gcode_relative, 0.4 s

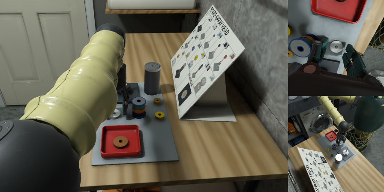R 613 123 45, 0 0 -100, -100 7 0, 55. Camera 644 -502 540, 8 80 -59, 100 -9 2

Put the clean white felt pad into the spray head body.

G91 G1 X-0.9 Y-0.1 Z-13.9
